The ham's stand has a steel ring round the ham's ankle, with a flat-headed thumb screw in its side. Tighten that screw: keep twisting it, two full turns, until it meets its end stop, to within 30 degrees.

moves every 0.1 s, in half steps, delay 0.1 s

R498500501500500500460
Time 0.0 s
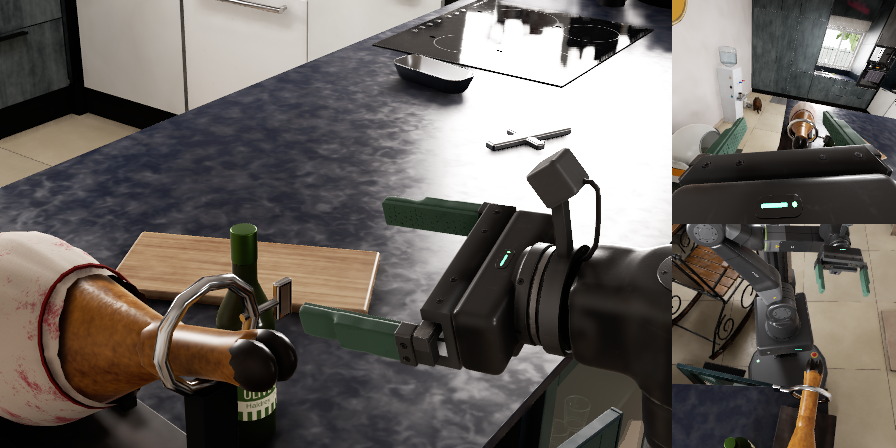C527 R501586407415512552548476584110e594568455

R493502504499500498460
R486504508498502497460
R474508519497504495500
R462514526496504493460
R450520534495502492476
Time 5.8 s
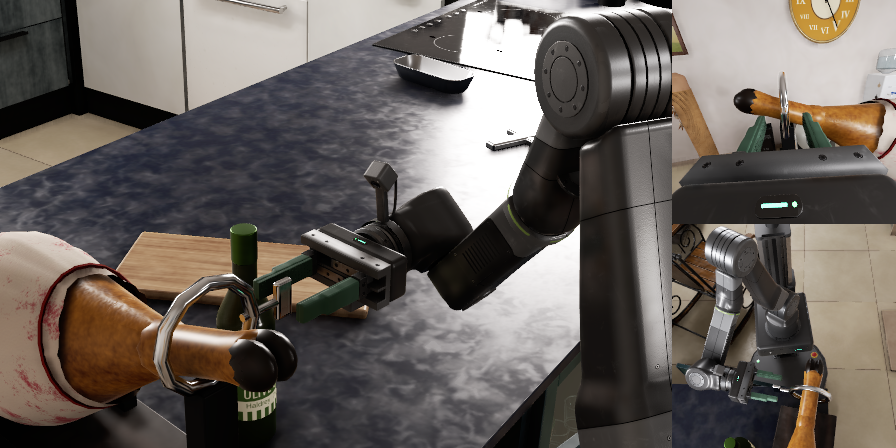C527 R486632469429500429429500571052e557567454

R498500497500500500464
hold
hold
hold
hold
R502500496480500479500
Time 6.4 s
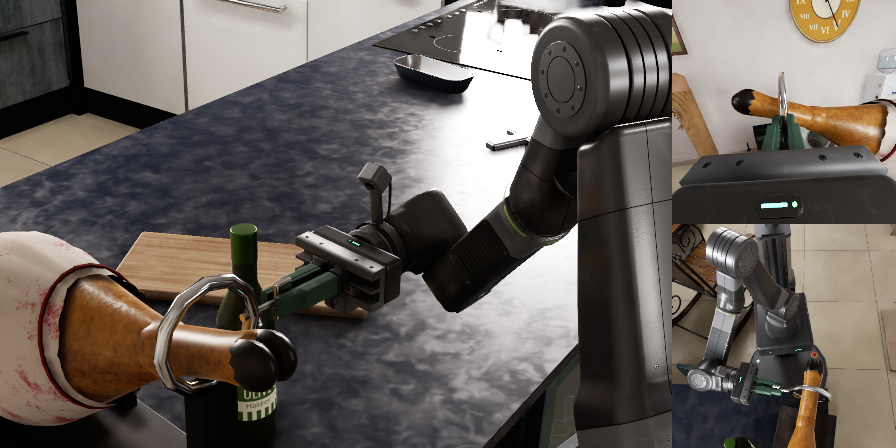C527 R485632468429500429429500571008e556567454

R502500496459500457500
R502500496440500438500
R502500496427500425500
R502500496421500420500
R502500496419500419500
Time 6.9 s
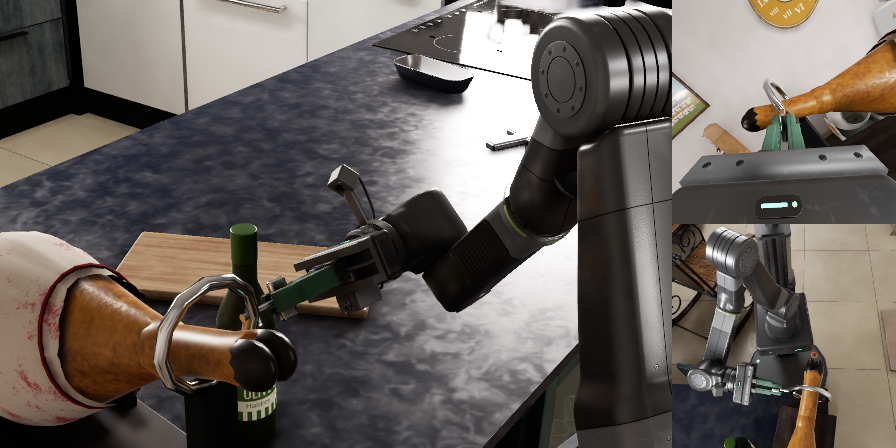C527 R485632468430500429445563555008e556567454

R502500496419500419500
R502500496419500419500
R502500496419500419500
R502500496419500419500
R502500496420500421500
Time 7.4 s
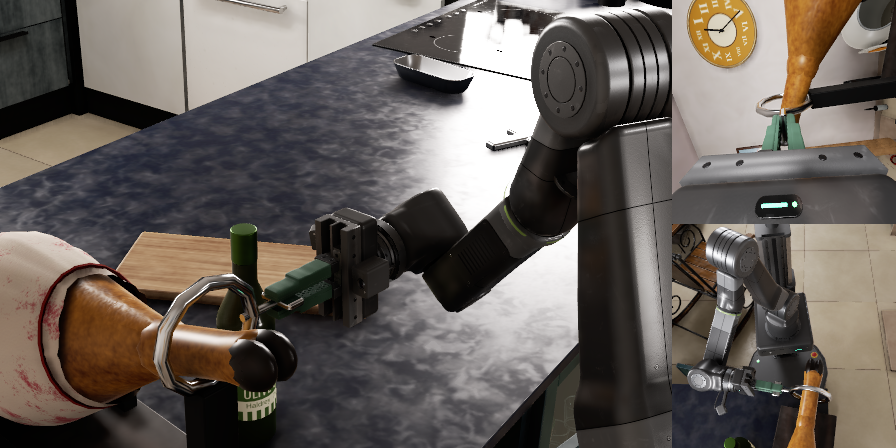C527 R485632468430500429511599488008e556567454

R502500496420500421500
R502500496419500419500
R502500496421500420500
R502500496430500430500
R502500496443500443500
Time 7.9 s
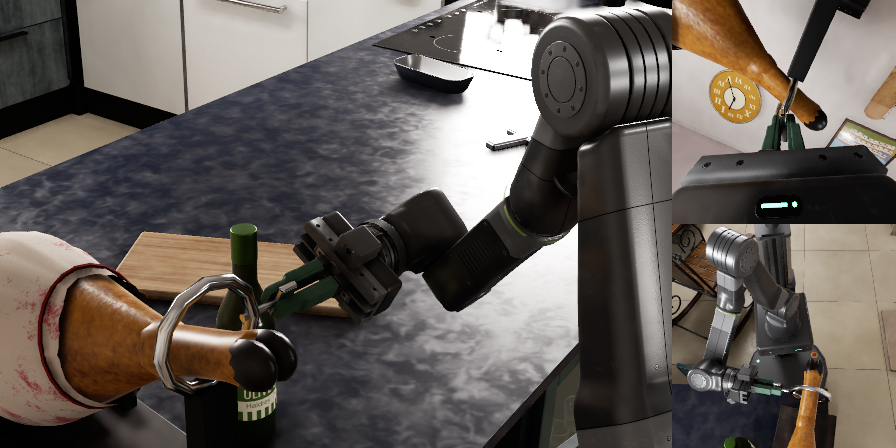C527 R485632468430500429566538435008e556567454

R502500496460500459500
R502500496474500474540
R502500496487500487540
R502500496494500494540
R502500496499500498540
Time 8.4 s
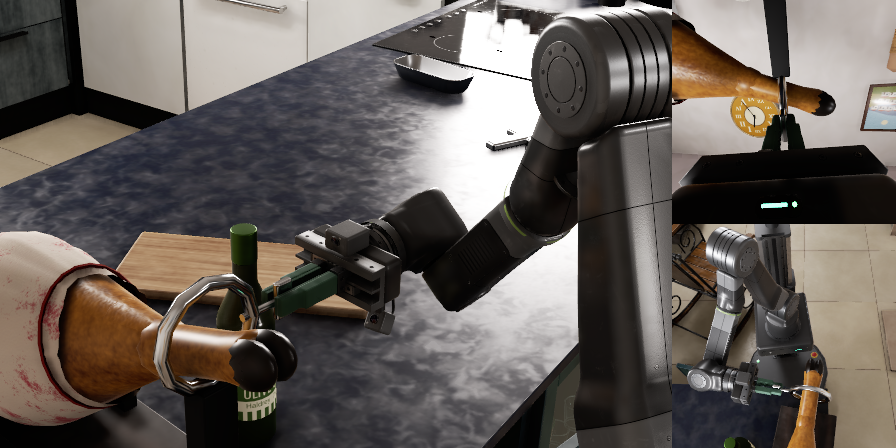C527 R485632468430500429571500430008e556567454

R502500496500500500540
R501498497500502500529
hold
R501500497500500500500
R501500497505500504500
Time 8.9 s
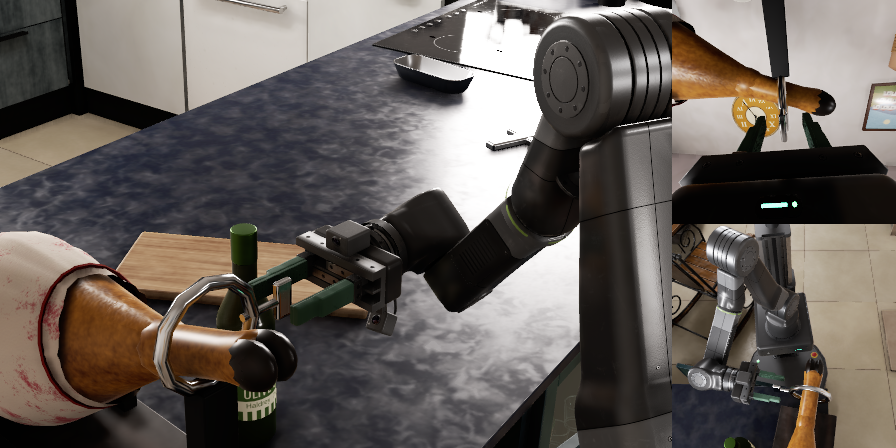C527 R485632468429500430570500429052e556567453

R502500499525500525500
R502498499549500547500
R501500497567498566500
R501500497576498575500
R501500497578500579500
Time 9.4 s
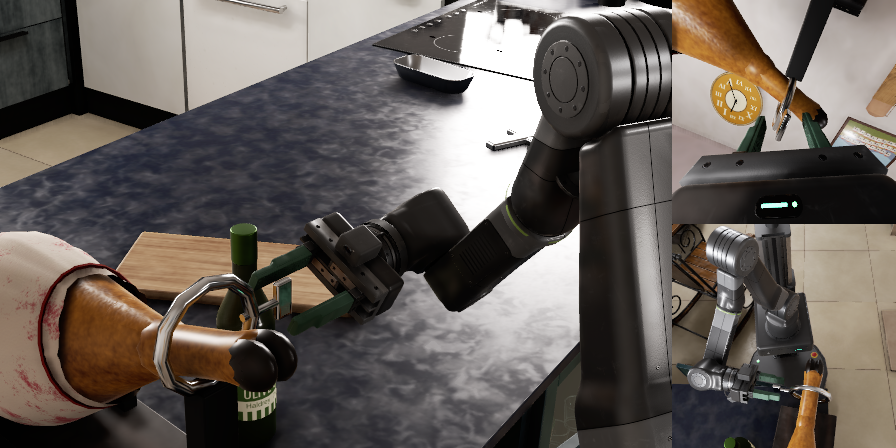C527 R485632468430500429561552440052e556567454

R501498497580500579500
R501498497581500581500
R499498498581500581500
R499500498580500579500
R501500497580500579500
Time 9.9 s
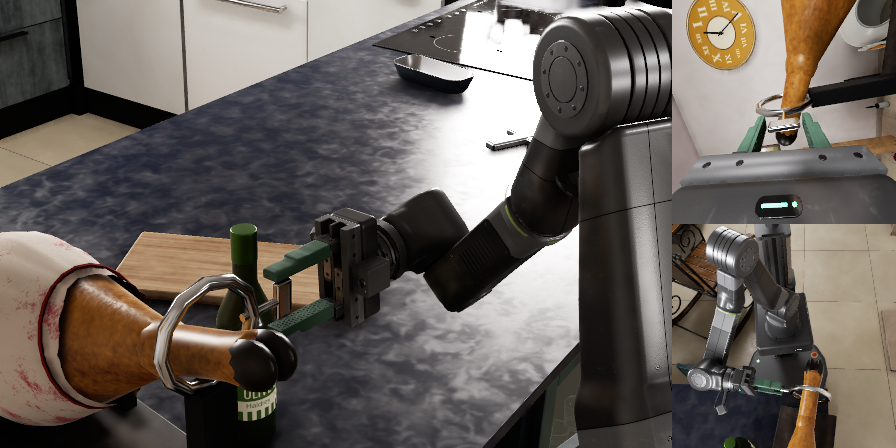C527 R485632468429500429499600501052e556567454

R501500497579500580500
R502498499579500580500
R501498497580500579500
R501500497579500578460
R501500497573500572460
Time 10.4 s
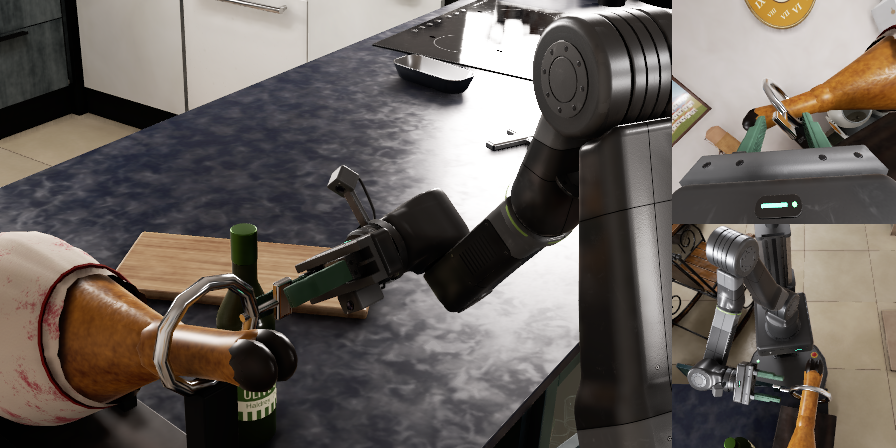C527 R485632468429500429438549562052e556567454

R501500497562500561460
R501498497537500536500
R501498497513500513461
hold
hold
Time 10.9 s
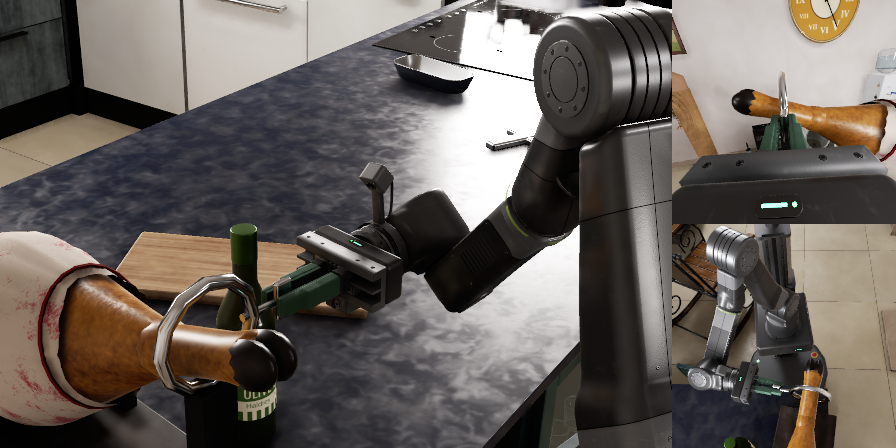C527 R485632468429500430430500571009e556567453

R502500496
hold
hold
R502500496480500479500
R502500496456500457500
R502500496437500438500
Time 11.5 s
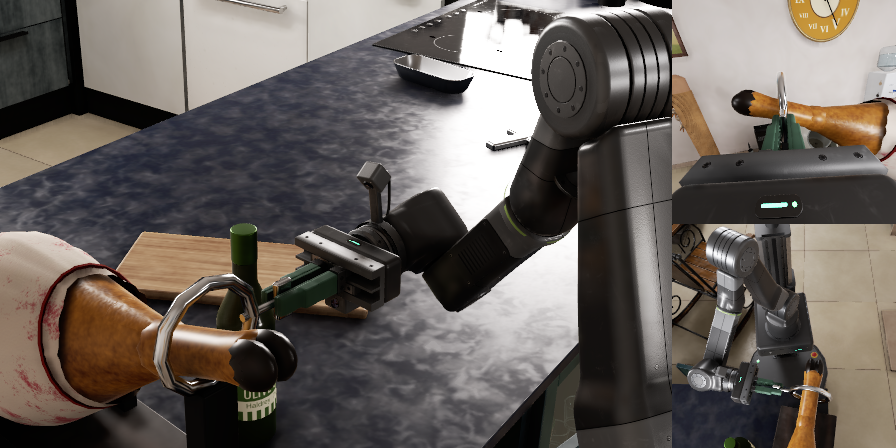C527 R485632468429500429429507570008e556567454

R502500496426500426500
R502500496420500421500
R502500496419502419500
R502500496419502419500
R502500496419500419500
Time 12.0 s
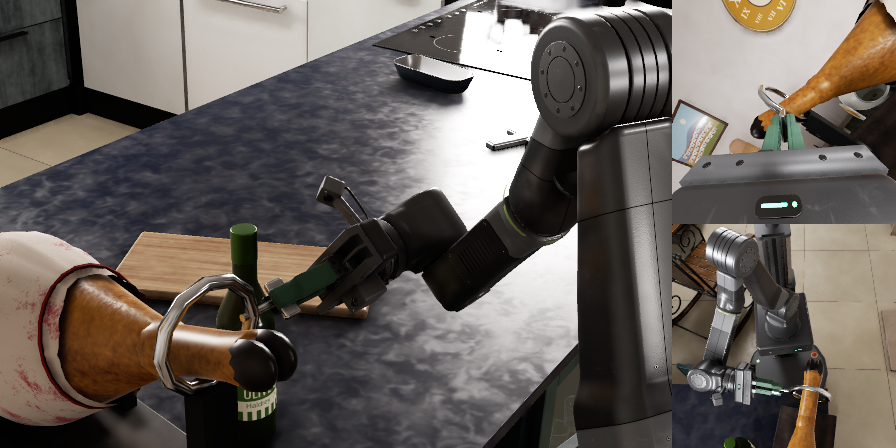C527 R485632468430500429462584538008e556567454

R502500496419500419500
R502500496419500419500
R502500496419500419500
R502500496419500419500
R502498496419500419500
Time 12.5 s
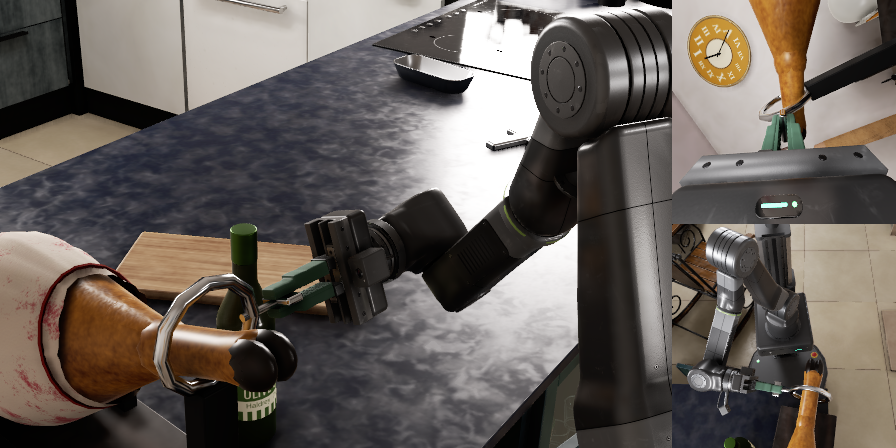C527 R485632468429500429532589468008e556567454

R502498496420500421500
R502498496430500430500
R502498496443500443500
R502498496460500459500
R502498496474500474540
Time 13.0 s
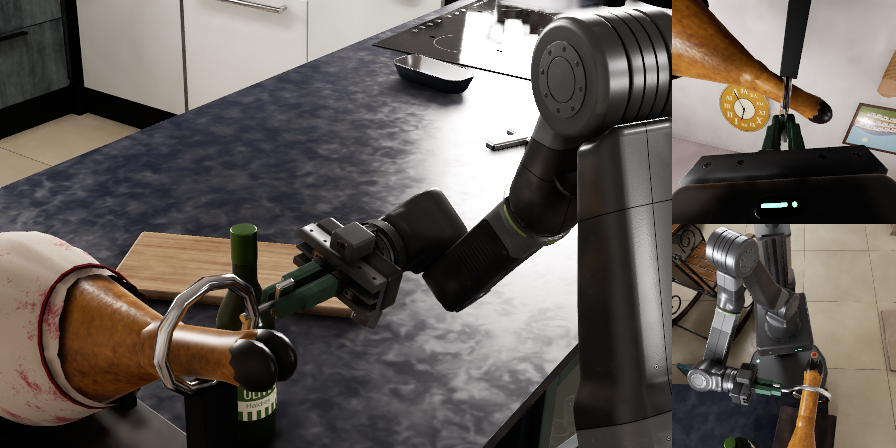C527 R485632468430500429570517431008e556567454

R502498496487500487540
R502498496495500496540
R502498496500500500540
R501498497500502500533
R501500497
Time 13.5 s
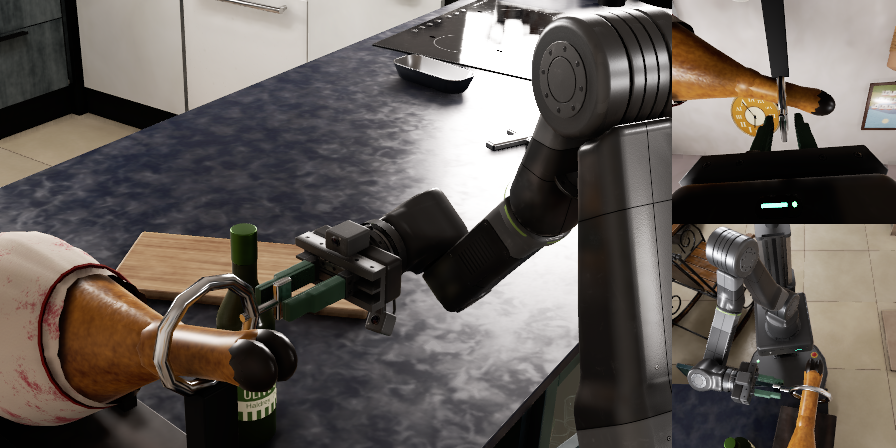C527 R485632468430500429571500430040e556567454

R501500497505500504500
R501500497525500525500
R502500499550500549500
R501500497567500566500
R499498498576500575500
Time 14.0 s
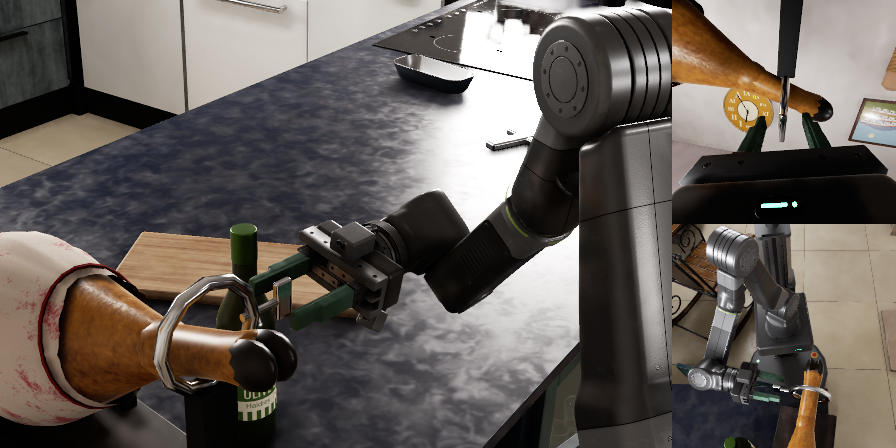C527 R485632468429500429568525431051e556567454

R499498498579500578500
R501500497580500579500
R501500497580500579500
R501500497580500579500
R502498499580500579500
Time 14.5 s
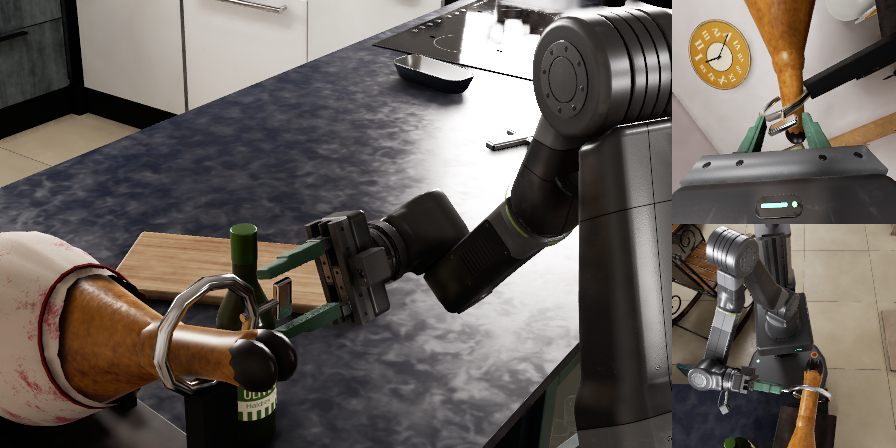C527 R485632468429500429521595479051e556567454

R501498497580500579500
R501498497580500579500
R501500497580500579500
R501500497581498581500
R501500497580498579460
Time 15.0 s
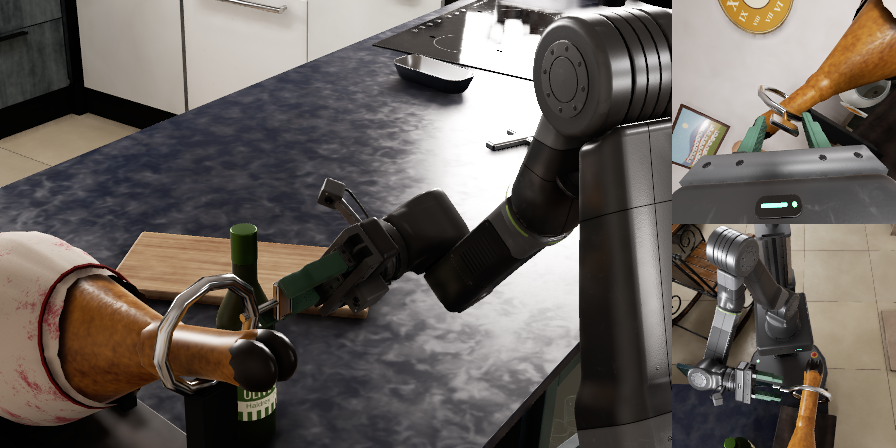C527 R485632468429500430452574548051e556567454

R501500497572500570460
R502498499559500560460
R502498499535500537500
R499500498513500513500
R499500498504500502465
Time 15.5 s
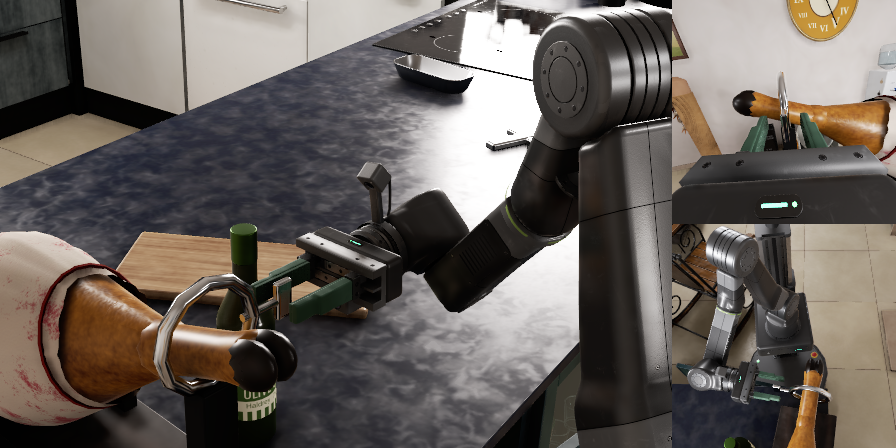C527 R486632468429500429429502571035e556567454

hold
hold
hold
R502498496480500479500
R502498496457500458500
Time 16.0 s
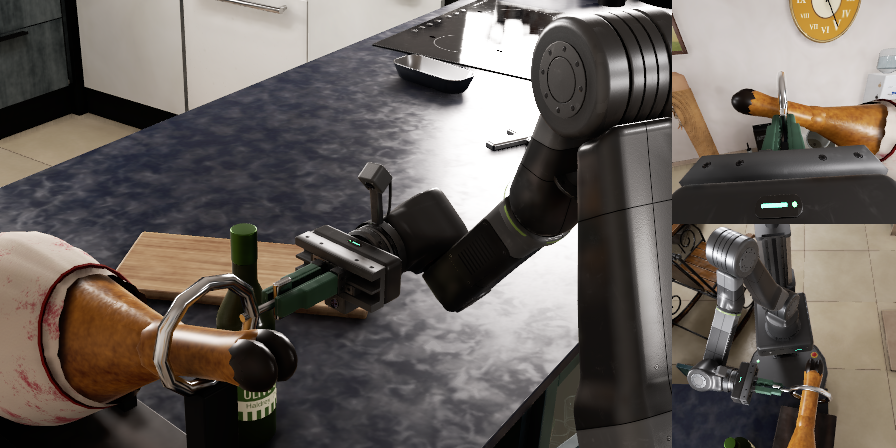C527 R485632468430500429429502570008e556567454

R502498496438500439500
R502498496426502426500
R502498496420502421500
R502498496420502421500
R502498496420502421500
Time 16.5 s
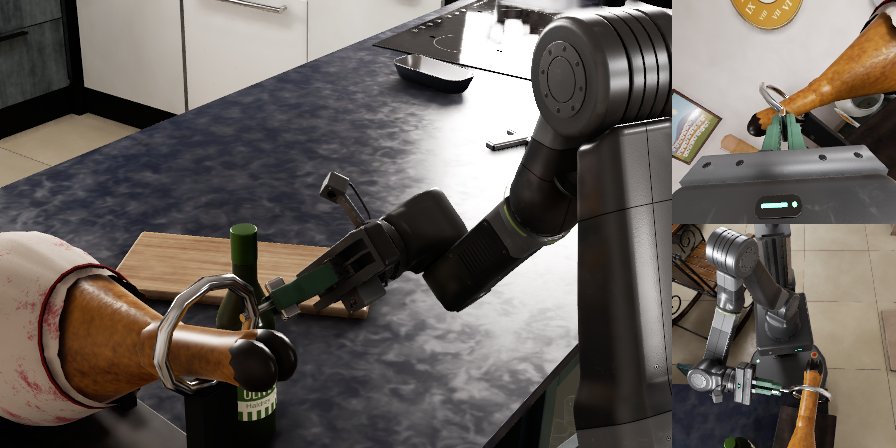C527 R485632468430500429456578544008e556567454

R501498497419502419500
R501500497419502419500
R501500497420502421500
R501500497421500420500
R502500496420500421500
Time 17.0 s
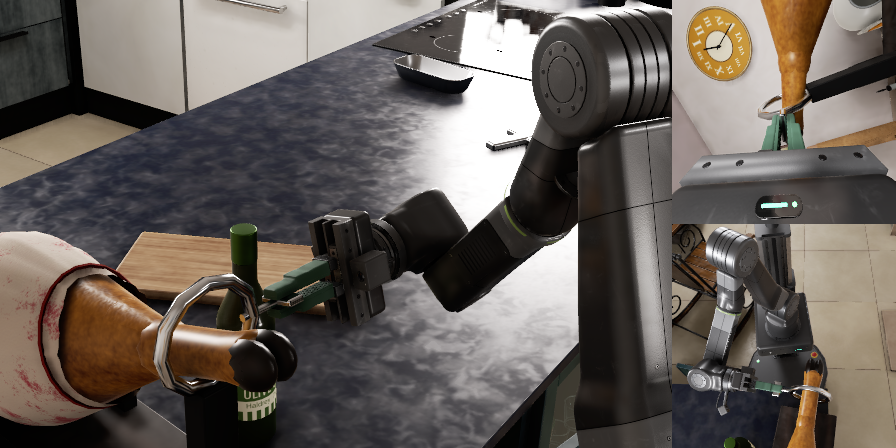C527 R485632468430500429526593474008e556567454

R502500496420500421500
R502500496422500421500
R502500496431500432500
R502500496444500445500
R502500496461500461500
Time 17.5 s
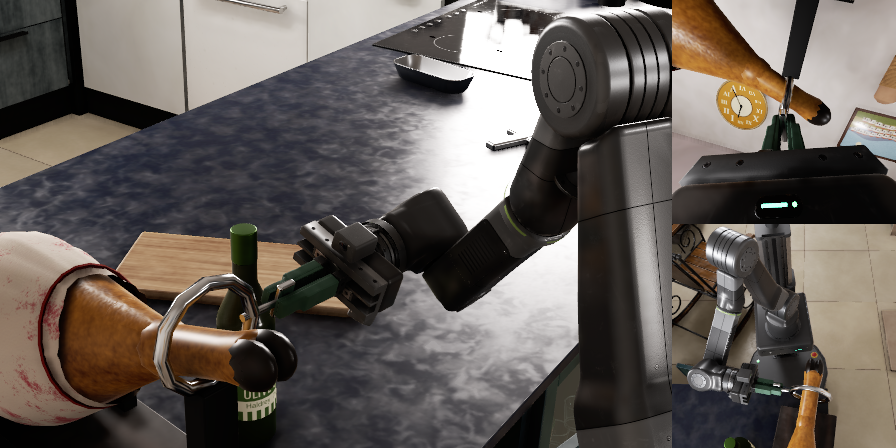C527 R485632468430500429569523431008e556567454

R502500496474500474540
R502500496487500487540
R502500496495500496540
R502500496500500500540
R501500497501502502533
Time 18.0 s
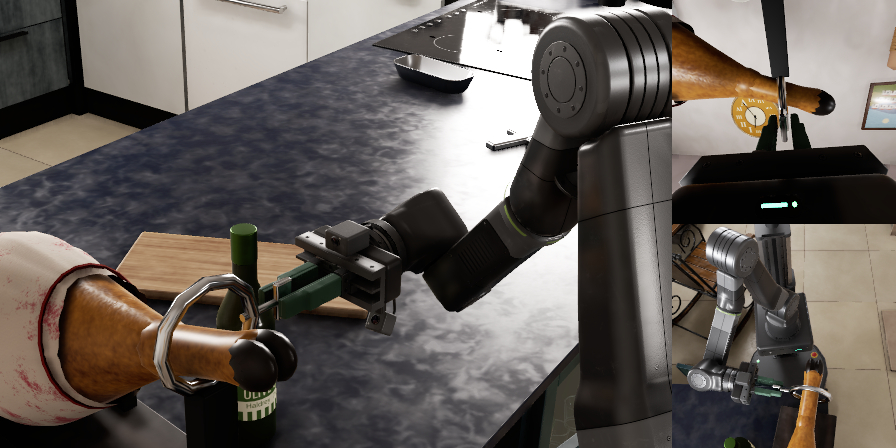C527 R485632468430500429571499430029e556567454

hold
R501498497505500504500
R501498497525498525500
R501500497549500547500
R501500497567500566500
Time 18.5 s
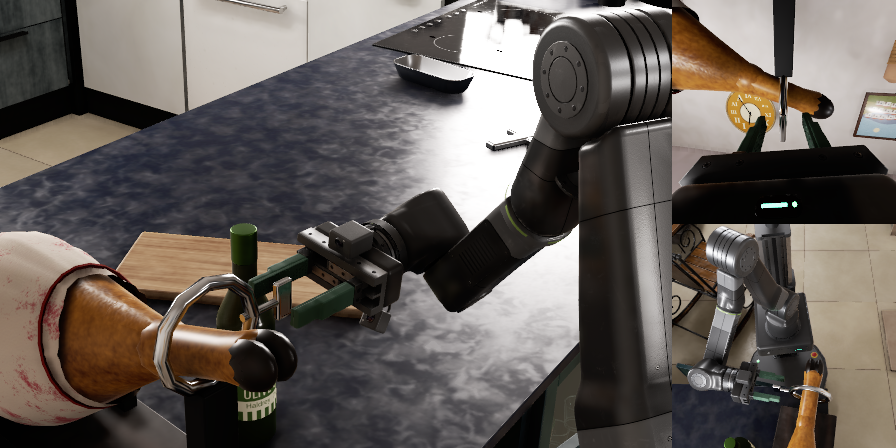C527 R485632468430500429570517431051e556567454

R501498497576500575500
R501498497580500579500
R501500497580500579500
R501500497580500579500
R500500500580500579500
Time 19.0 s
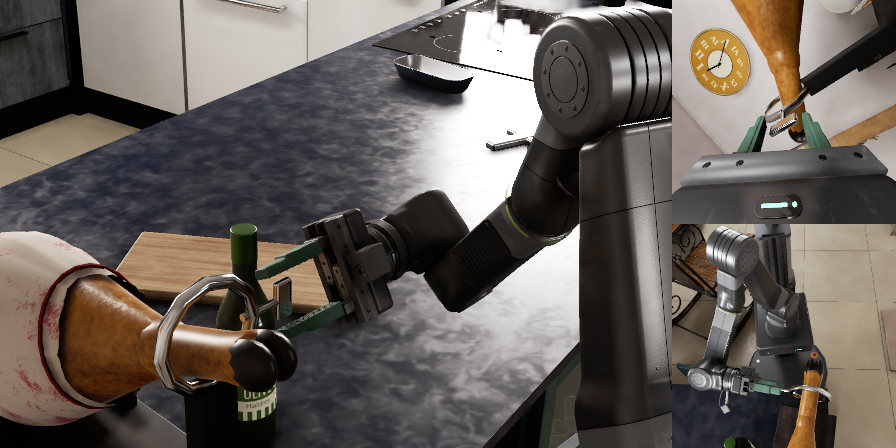C527 R485632468429500429528592472051e556567454

R500500500580500579500
R501498497580500579500
R501498497580500579500
R501500497580500579500
R501500497580498579500
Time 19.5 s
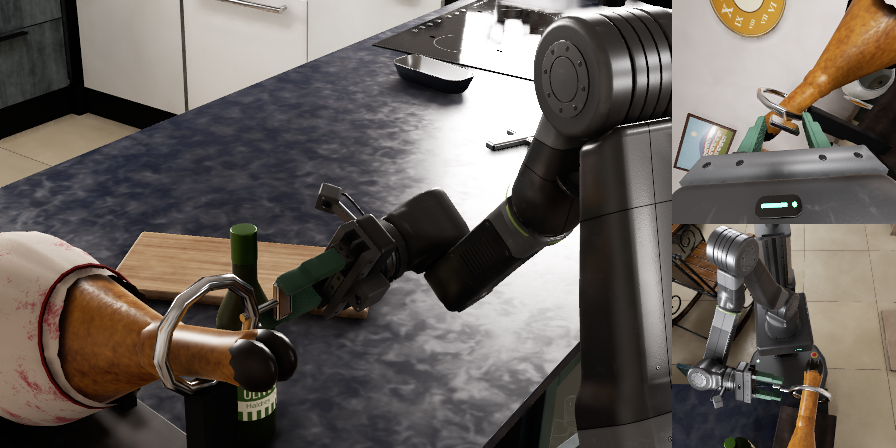C527 R485632468429500430458580543051e556567453

R501500497579498580460
R501498497572500573460
R501498497562500561460
R501498497537500536460
R501500497513500513474
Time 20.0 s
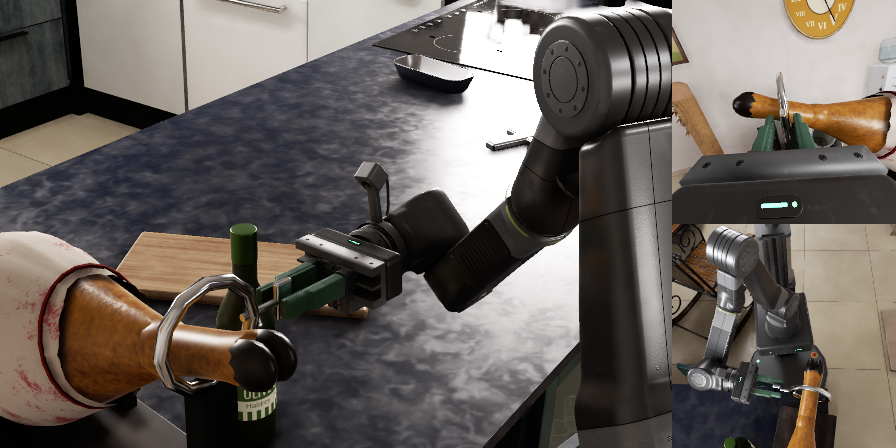C527 R485632468429500429429503571015e556567454

R501500497
hold
hold
hold
R502500496475500475500
R502500496449500449500
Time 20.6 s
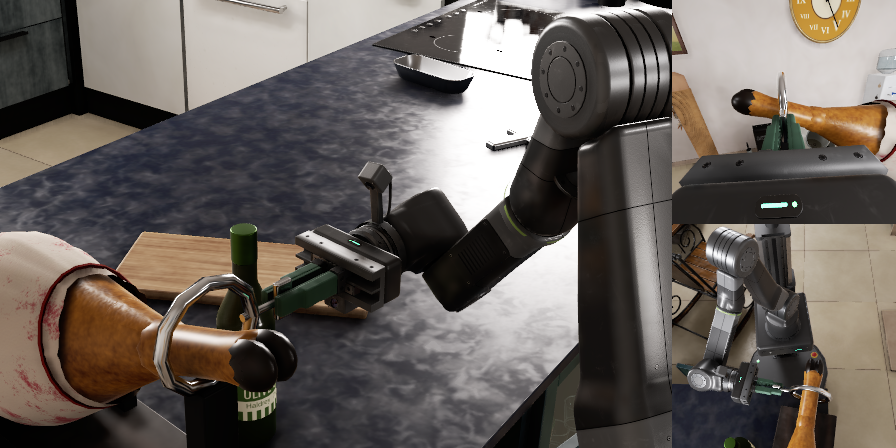C527 R485632468429500429429502571008e556567454

R502500496431500432500
R502500496424500425500
R502500496420500421500
R502500496419500419500
R502500496419502419500
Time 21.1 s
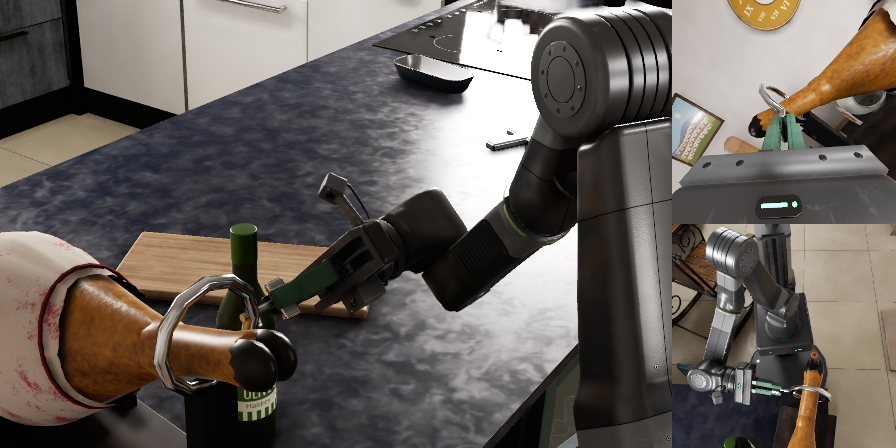C527 R485632468430500429458581542008e556567454

R502500496420502421500
R502500496420500421500
R502500496419500419500
R502500496419500419500
R502500496420500421500
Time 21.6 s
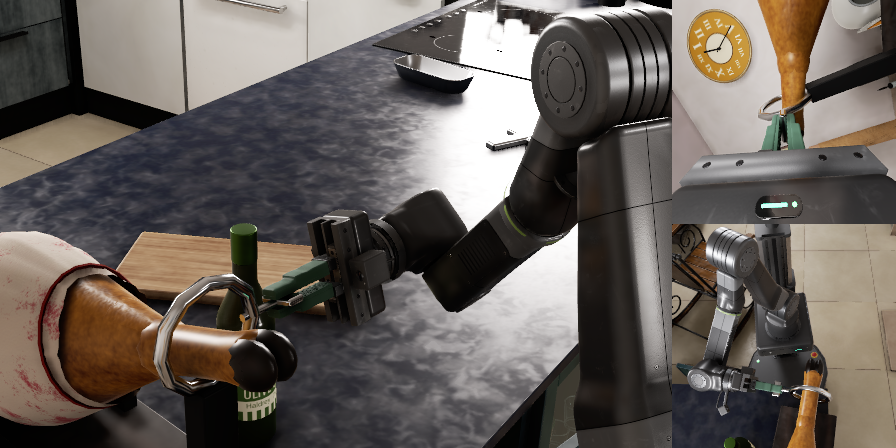C527 R485632468429500429528592472008e556567454

R502498496421500422500
R502498496424500425500
R502498496433500434500
R502498496443500443500
R502498496456500457500
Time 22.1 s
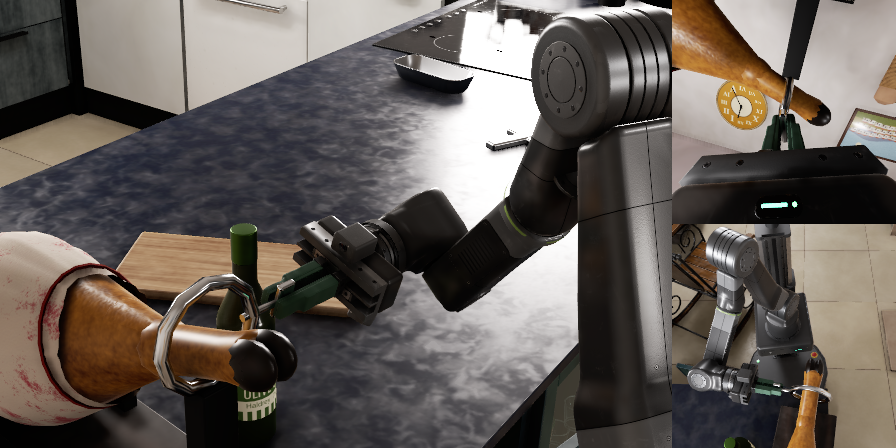C527 R485632468429500429569523431008e556567454

R502498496468500468500
R502498496481500481500
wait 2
R502498496496500498540
R502498496496500498540
R502498496496500498540
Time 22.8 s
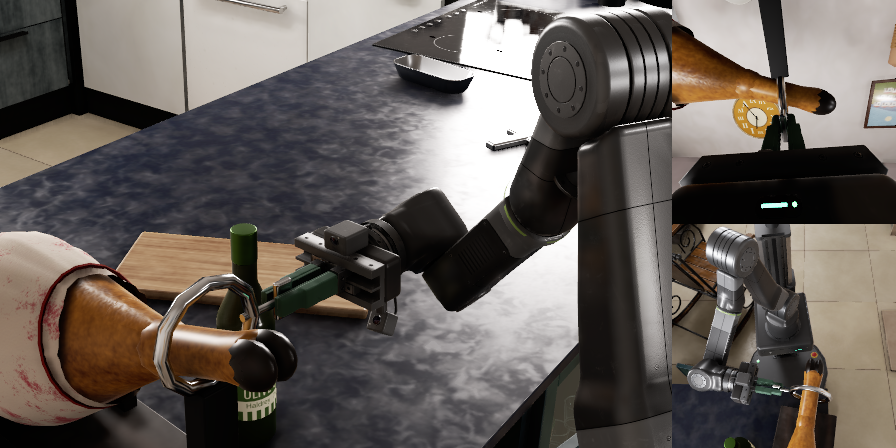C527 R485632468430500429571496430009e556567454

R502498496496500498540
R501500497499500498533
hold
R502500499
R511498507
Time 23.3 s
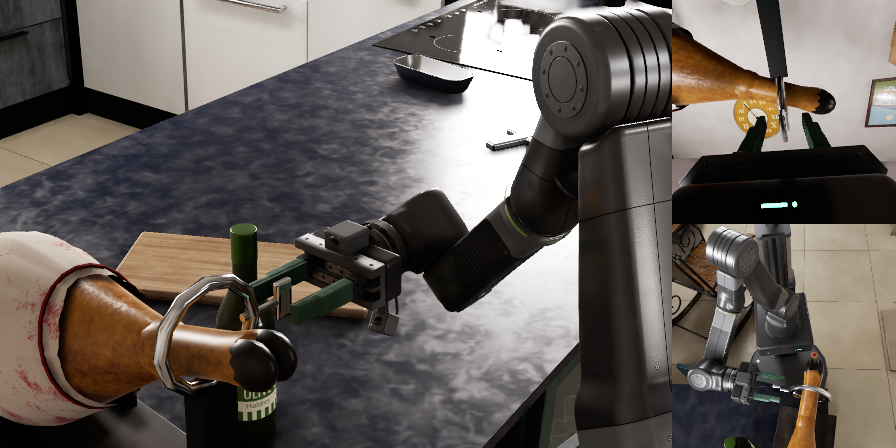C527 R485632468430500429571495430052e556567454

R521498518
R531500528
R538500535
R542498537
R540498534
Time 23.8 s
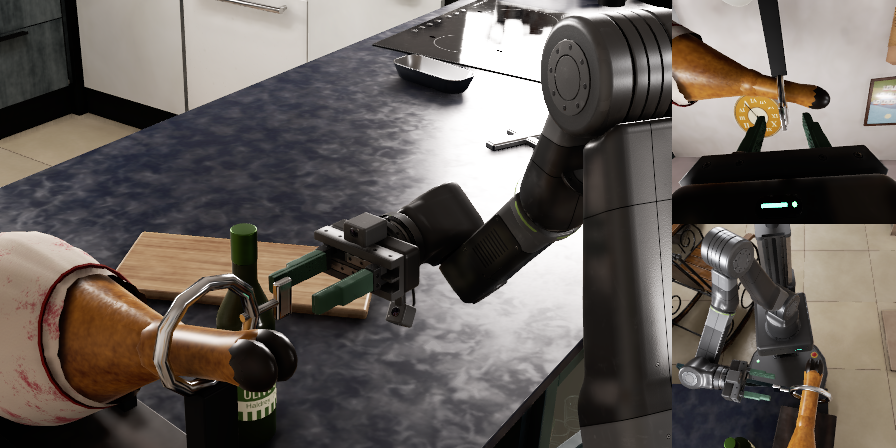C527 R491632474429500429571495430052e559568457

R530500526
R520500516
R509500506500500500500
hold
hold
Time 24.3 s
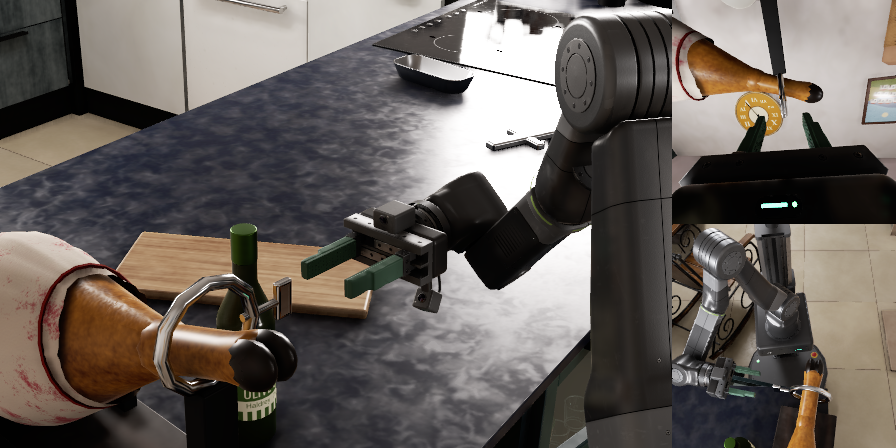C527 R499632481429500429571495430052e562569461

hold
hold
hold
hold
hold
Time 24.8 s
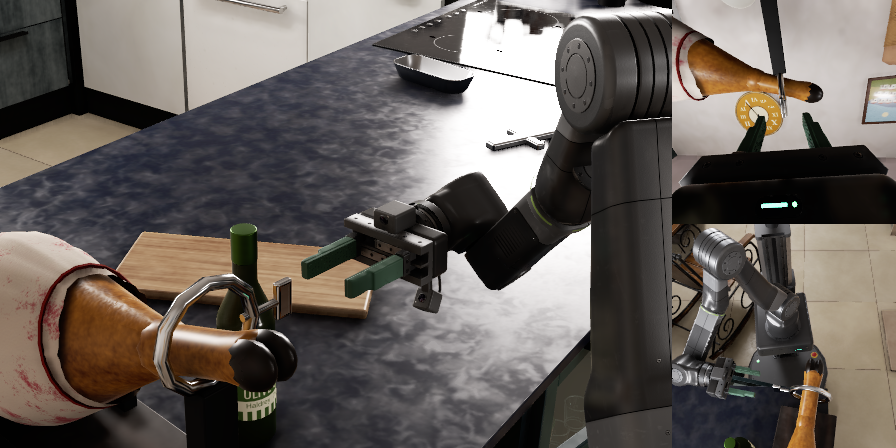C527 R499632481429500429571495430052e562570461

hold
hold
hold
hold
hold
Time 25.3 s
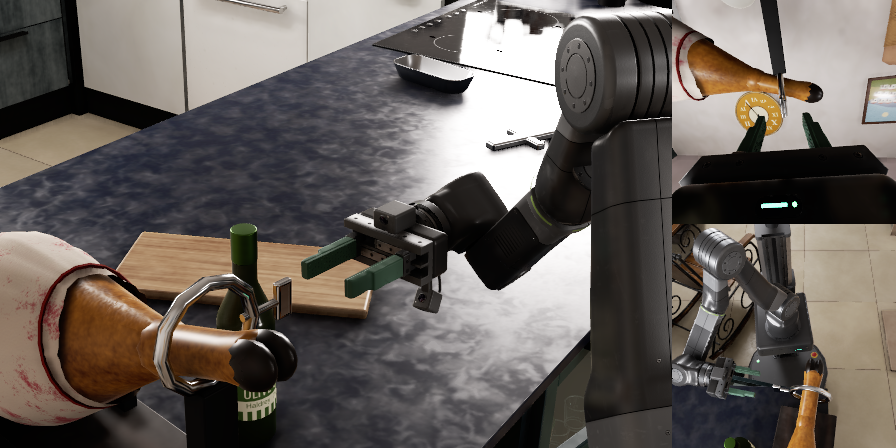C527 R499632481429500429571495430052e562569461

done
